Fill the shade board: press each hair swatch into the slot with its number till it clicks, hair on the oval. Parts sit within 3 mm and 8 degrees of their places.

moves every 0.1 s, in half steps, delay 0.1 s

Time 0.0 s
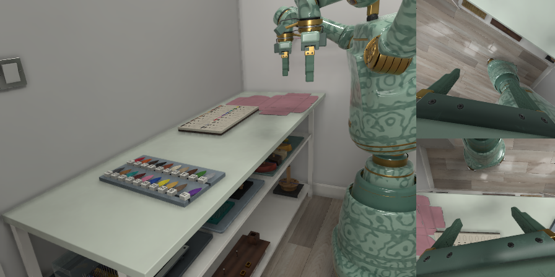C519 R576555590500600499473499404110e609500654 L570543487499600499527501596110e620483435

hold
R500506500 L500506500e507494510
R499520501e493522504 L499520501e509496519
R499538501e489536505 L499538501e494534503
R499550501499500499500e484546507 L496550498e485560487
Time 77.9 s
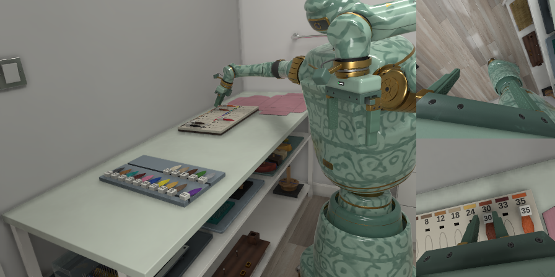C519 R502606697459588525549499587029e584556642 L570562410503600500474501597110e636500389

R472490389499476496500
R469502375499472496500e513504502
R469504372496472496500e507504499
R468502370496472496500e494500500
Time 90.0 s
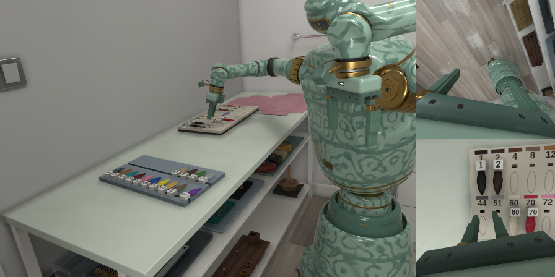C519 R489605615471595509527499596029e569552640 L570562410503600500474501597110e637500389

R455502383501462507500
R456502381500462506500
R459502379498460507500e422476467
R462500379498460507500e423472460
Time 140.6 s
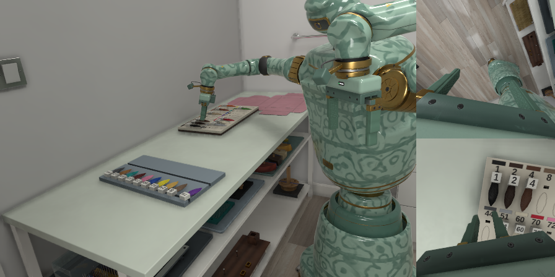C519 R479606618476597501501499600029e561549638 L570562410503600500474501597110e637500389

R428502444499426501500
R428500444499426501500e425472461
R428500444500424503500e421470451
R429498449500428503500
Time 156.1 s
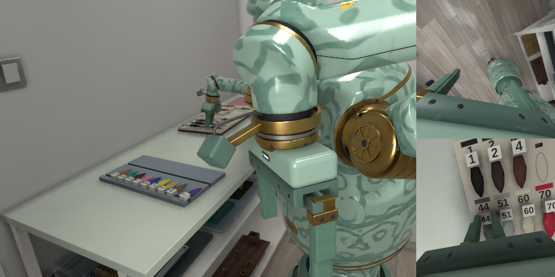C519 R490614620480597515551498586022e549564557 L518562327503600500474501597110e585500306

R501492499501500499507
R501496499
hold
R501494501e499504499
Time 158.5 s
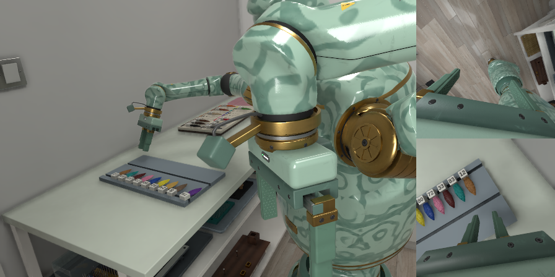C519 R423606529467590472435500576029e512551556 L518562327503600500474501597110e584500306

R430500403493462507500e406460459
R443500422494468506500e423476460
R460498447497478506500
R479498473498488504500
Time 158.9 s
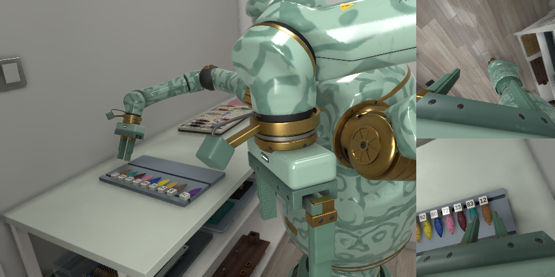C519 R411607512472588462419500559029e496544548 L517562327503600500474501597110e585500306

R492498488
R497498497
hold
hold
hold
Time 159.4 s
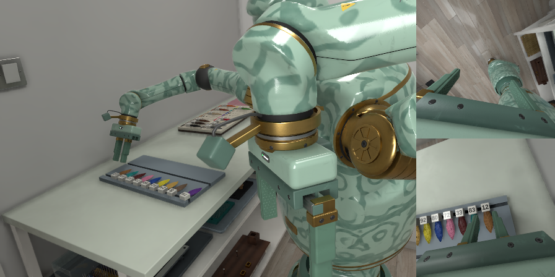C519 R409607511472588461418499558029e494544547 L518562327503600500474501597110e585500306

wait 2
R495504491
R486512483
R479524473
R478530468499502499500
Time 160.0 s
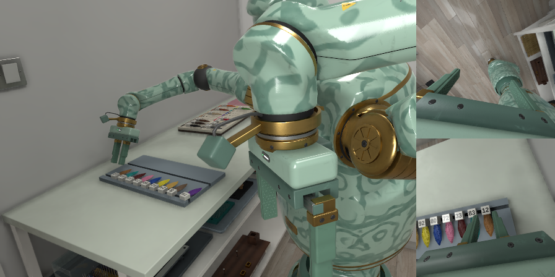C519 R407610508472588461418500558029e491544545 L518562327503600500474501597110e585500306

R485534478
R494532494
R500526500
R500518500
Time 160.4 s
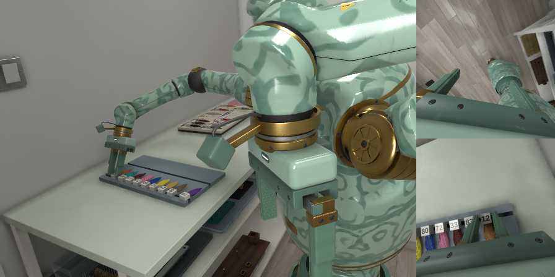C519 R405616505473588461419501558029e487546543 L518562327503600500474501597110e584500306

R500510500
hold
hold
hold
R503500500500500500471
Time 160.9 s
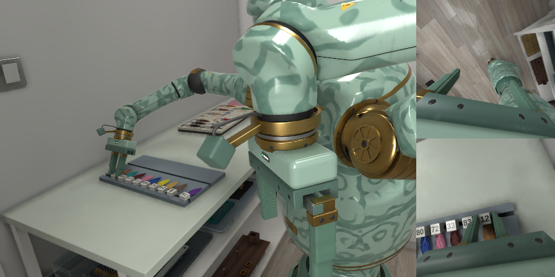C519 R405618505472588461419500558029e487546542 L518562327503600500474501597110e585500306

hold
hold
hold
R500492500
R500480500
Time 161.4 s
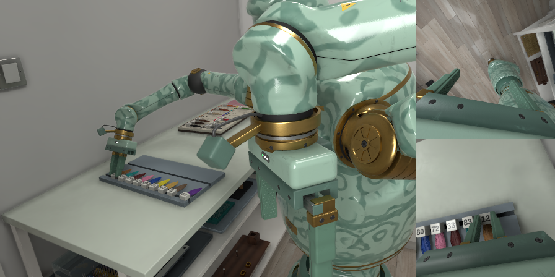C519 R405617505472588461419501558022e487546543 L518562327503600500474501597110e584500306

R503460506501502501500
R508438514500506500500
R522442540500516500500
R539466576500530500500
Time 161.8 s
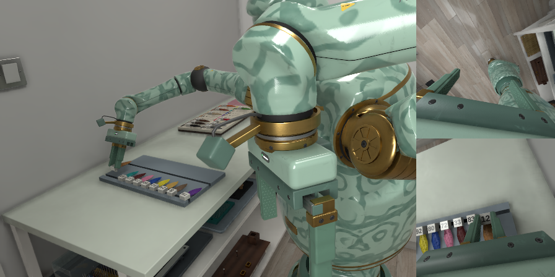C519 R407607509470588463422500563022e492544546 L518562327503600500474501597110e584500306

R551488603500540500500
R557496612499542499500
R555498610499542499500
R555498610501544499500
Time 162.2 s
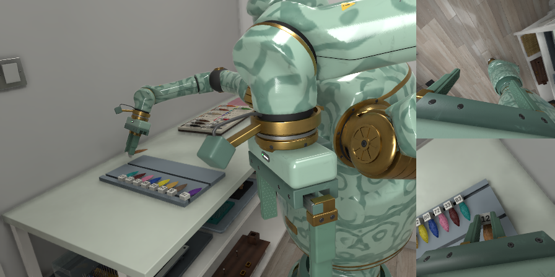C519 R418605532460588473444500583022e512551556 L518562327503600500474501597110e584500306

R557498612501544499500e579544516
R557496612500544500500e575542512
R557498612500544500500
R558498613501544499500
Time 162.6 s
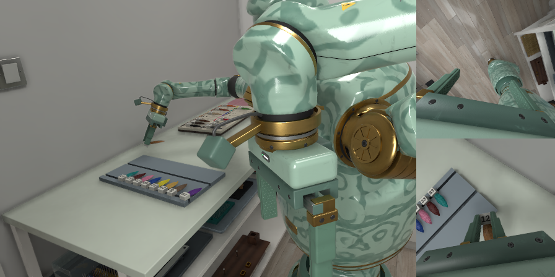C519 R430604555453588487474500596022e528559558 L518562327503600500474501597110e584500306

R558496613501544499500
R558496613500544497500e545516498
R556496615500544500500e537514498
R556496615500544500500e531508498
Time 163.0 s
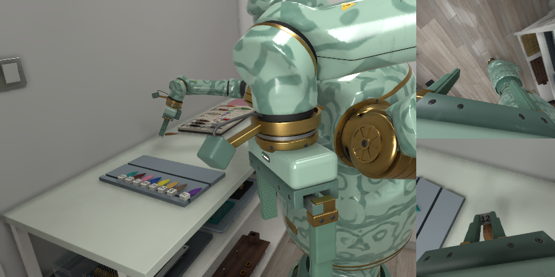C519 R442604579452588502506500600022e538562558 L518562327503600500474501597110e584500306

R559496615501544499500e526504498
R561496616501544499500e520502498
R558496610501542499500e510500499
R551496600501540499500
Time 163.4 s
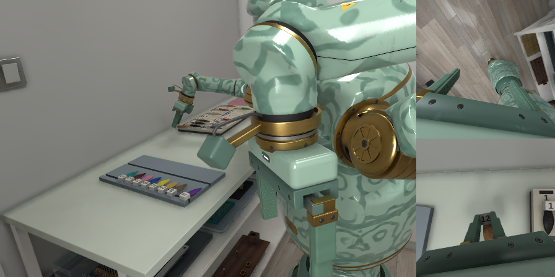C519 R455603602456588517536500593022e542563558 L518562327503600500474501597110e585500306

R540496580501532499500
R527496554500522500500
R515498530500512500500
R507498513
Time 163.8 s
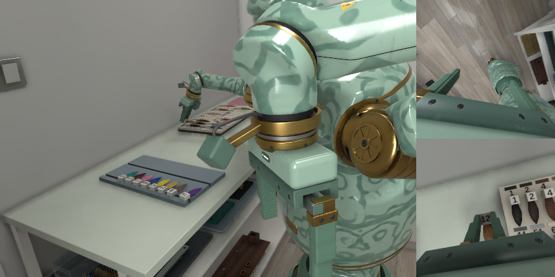C519 R462603615459588524552500586022e541562558 L518562327503600500474501597110e584500306

hold
hold
hold
B499499500
B495495500
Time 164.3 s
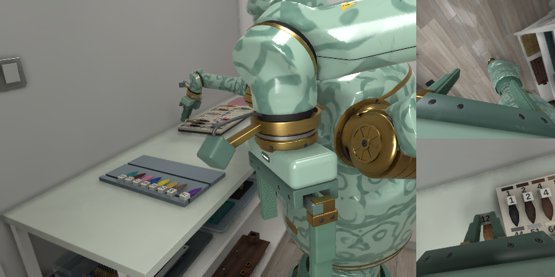C519 R462602615460588525552500585022e541562558 L518562327503600500474501597110e585500306

B490490500
B484484500
B479479500
B475475500
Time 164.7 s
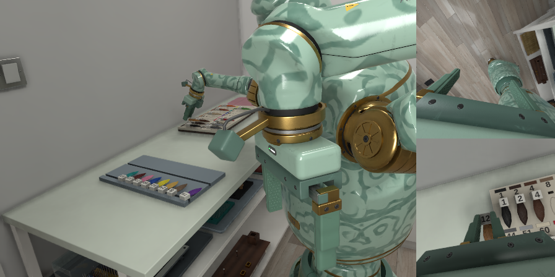C519 R466602623460588525552500585022e546562566 L522562334503600500474501597110e589500314

B472472500
B469469501
B467467501
B466465500
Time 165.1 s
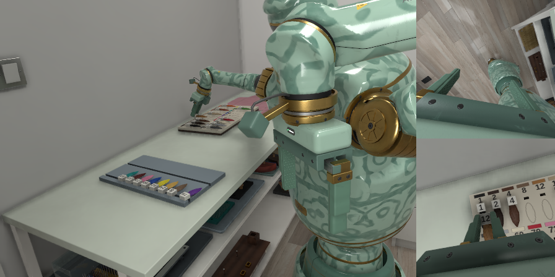C519 R475602638459588525552500586022e555562581 L531562350503600500474501597110e598500329

B465465500
B466466500
B468468500
B471470500
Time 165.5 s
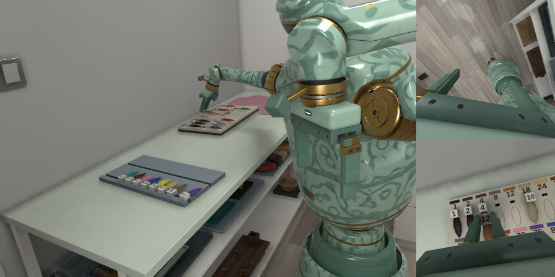C519 R486602656459588524552500586022e565562599 L542562368503600500474501597110e609500347

B474473500
B478478500
B482483500
B487488500
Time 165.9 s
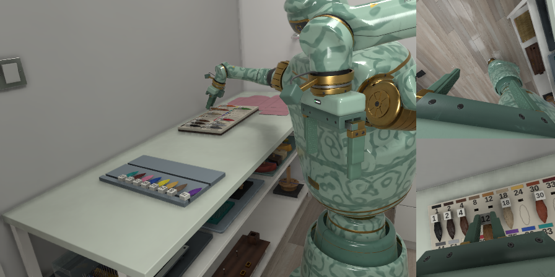C519 R493603668459588524552500586022e572562611 L549562380503600500474501597110e616500359

B493493500
hold
hold
hold
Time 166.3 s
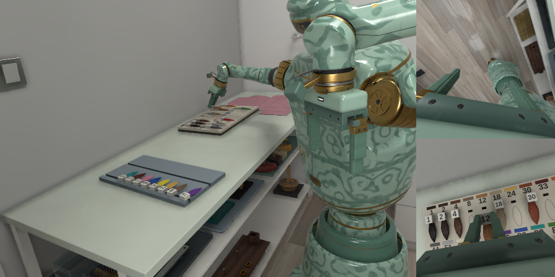C519 R494602670459588524552500586022e573562613 L550562382503600500474501597110e617500361

hold
hold
hold
hold
R493504504
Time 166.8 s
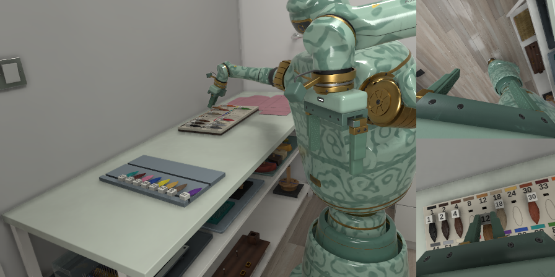C519 R494602670459588524552500586022e573562613 L550562382503600500474501597110e617500361

R483510508
R470520512503500500500
R463526513
R473526512503500500500
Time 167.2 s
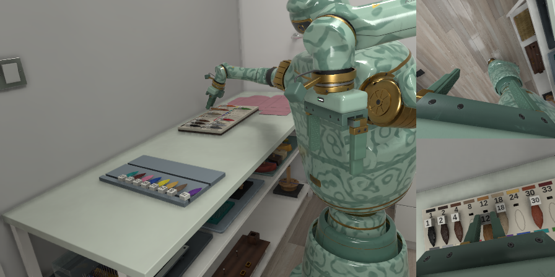C519 R489606671460588525552499586022e567561613 L550562382503600500474501597110e617500361

R489522505
R499512501
hold
hold
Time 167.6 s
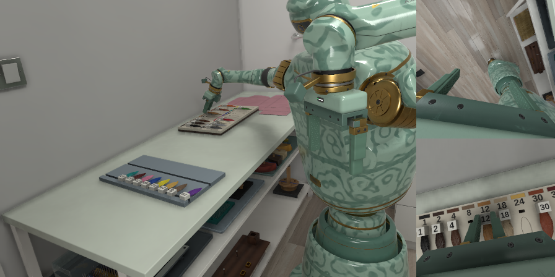C519 R487610673460588526552499586022e565561613 L550562382503600500474501597110e617500361

R501500499
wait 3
R500502500
R501508499
R501510499
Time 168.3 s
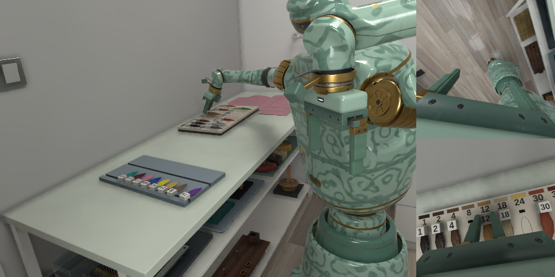C519 R487610673460588526552499586022e565561613 L550562382503600500474501597110e617500361

R501510499
R500512500
R500514500
R503518500
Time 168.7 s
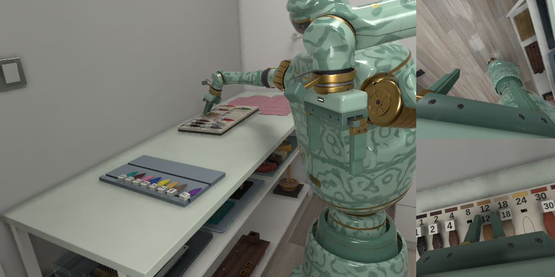C519 R487613672459588526552499586022e565562613 L550562382503600500474501597110e617500361

R501522501e497514497
R503528500
R503536500500502497500
R503538500
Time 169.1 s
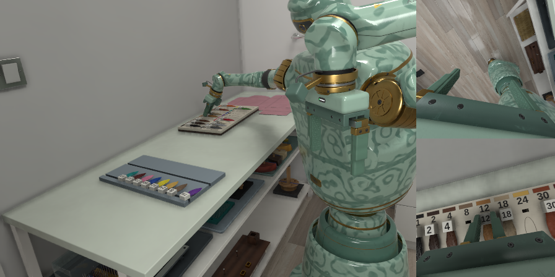C519 R487614672458587526552499586022e565563613 L550562381503600500474501597110e617500361

hold
hold
hold
R503526500
R503516500
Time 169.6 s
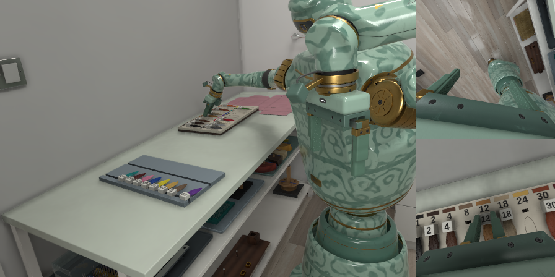C519 R487614672458587527552498585022e565564613 L551563381503600500474501597110e617500361

R501504499497500497500
R501496499
R501494499
hold
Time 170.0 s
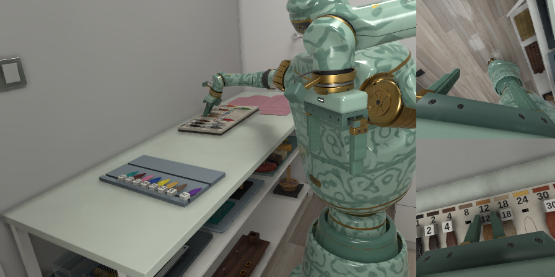C519 R487614672459587527552498585022e566563613 L550562382503600500474501597110e617500361

R500492497
hold
R500492497500500497510
R501492499500500497507
hold
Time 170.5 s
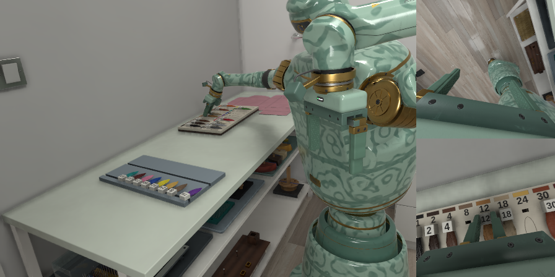C519 R486613672459587527552498586031e566563613 L550562382503600500474501597110e617500361

hold
hold
R501486499
R500468494500498500500
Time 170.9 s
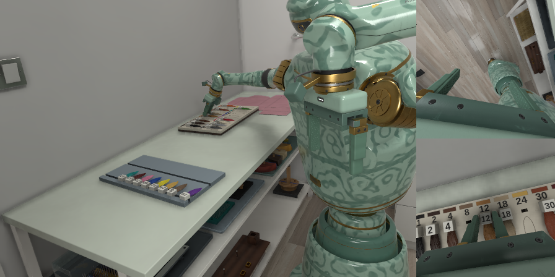C519 R487613672460588527552498585029e566562613 L550562382503600500474501597110e617500361

R489456474500492500500
R479452449500486500500
R463468414500478500500e514506498
R453490390500472500500
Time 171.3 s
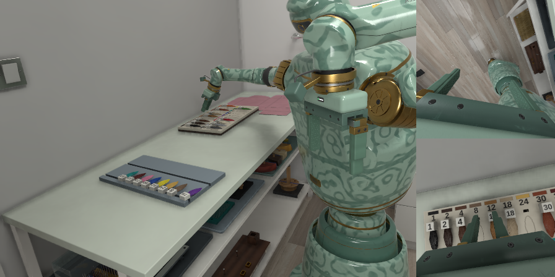C519 R483604665458588524546498589029e568561613 L550562382503600500474501597110e617500361

R447502377499468501500
R448504373499468501500
R447502371499468501500e483502500
R447504371500466500500
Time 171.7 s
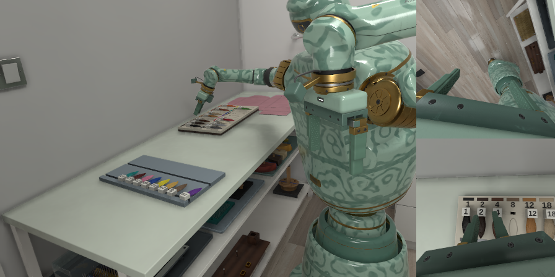C519 R472604639453587514525498597029e567561613 L550562382503600500474501597110e617500361

R447502374500466500500
R447502374497468500500
R448500373497468500500
R449502374499466499500
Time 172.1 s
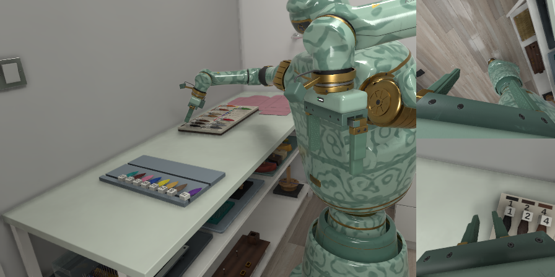C519 R461605613451587502502498600029e558557613 L550562382503600500474501597110e617500361

R448502373500466500500
R447500374499468501500
R448500376499468501500
R449500374500466500500
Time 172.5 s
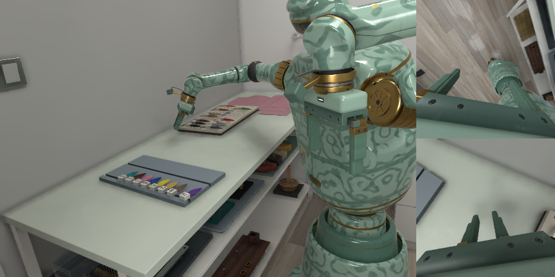C519 R450605586453588491478499598029e543550610 L550562382503600500474501597110e617500361

R449500374499466499500
R449500374497468500500
R448500376499468501500e414470447
R448498376499468501500e411470435
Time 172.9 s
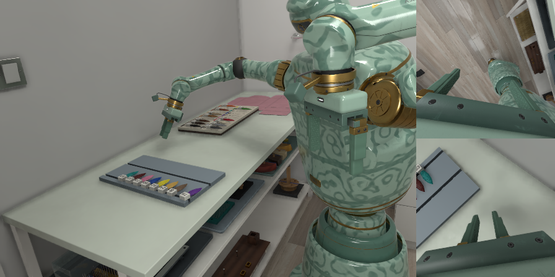C519 R439606559457588479455500589029e524544601 L550562382503600500474501597110e617500361

R448496376500468500500
R449500374500468500500
R449500374499466501500
R449498377499468501500
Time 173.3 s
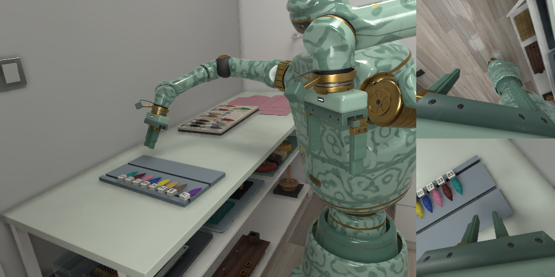C519 R428607533464588470436500576029e507541584 L550562382503600500474501597110e617500361

R453498384500470503500
R459498396500472503500
R468498423499480501500
R479498451499488501500
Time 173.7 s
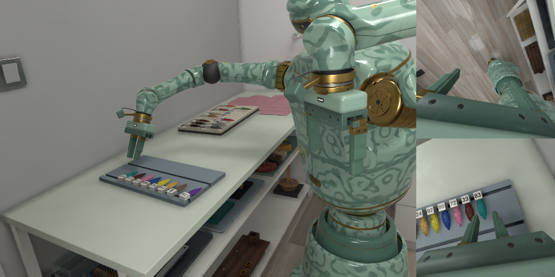C519 R419607510471588462421500561029e496544565 L550562381503600500474501597110e617500361

R489498480
hold
R500496500500500500500
hold
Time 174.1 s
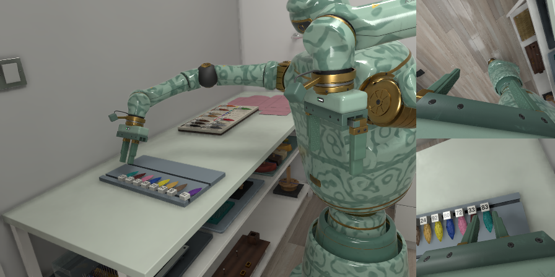C519 R417607506472588461419500558029e494544562 L550562382503600500474501597110e617500361

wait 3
R501500501
hold
R501500501
hold
R501498501
hold
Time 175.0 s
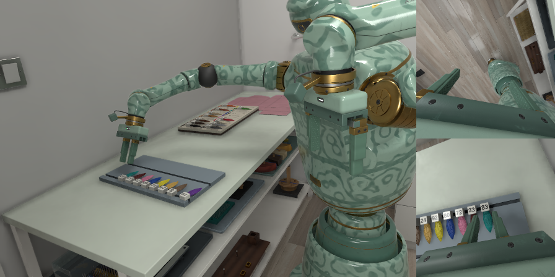C519 R417607506472588461419500558029e494544562 L550562382503600500474501597110e617500361

hold
R495506491
R488512481
R481524471
R480530467
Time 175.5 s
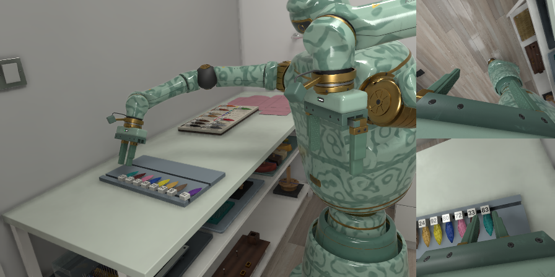C519 R415610502472588461419500558029e493547557 L550562382503600500474501597110e617500361

R486534477
R495532491499500501500
R499528499
R500520500
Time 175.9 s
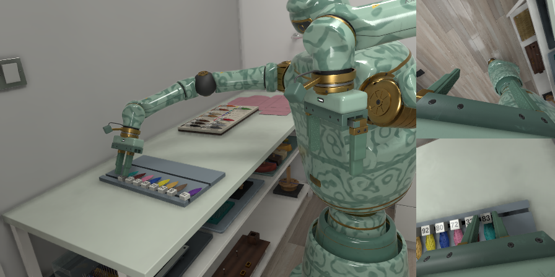C519 R413617499472588461418500558029e491551552 L550562382503600500474501597110e617500361

R501510501
hold
hold
hold
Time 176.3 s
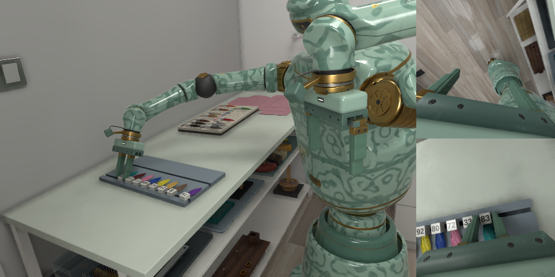C519 R413618499472588461418500558029e492552552 L550562382503600500474501597110e617500361

R500500500
hold
R500498500500500500471
hold
hold
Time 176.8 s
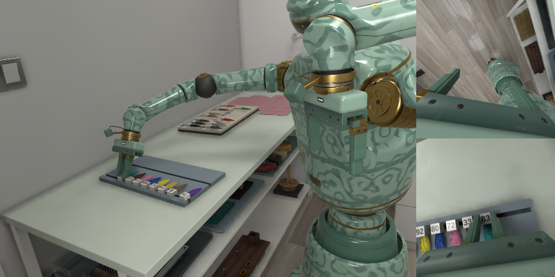C519 R413618499472588461419500558022e491552552 L550562382503600500474501597110e617500361

hold
R503492500
R503478500
R504460507
R512440519500504500500
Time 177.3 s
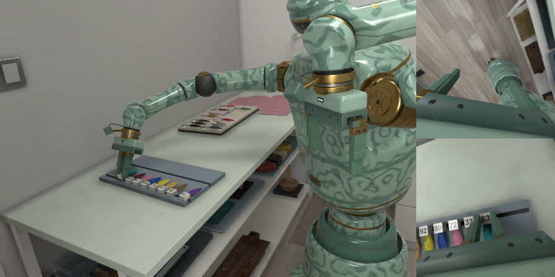C519 R413614500472588461419500558022e492550553 L550562381503600500474501597110e617500361

R526442545500510500500
R547468579500518500500e536458599
R562492603501522499500
R568500612500524497500
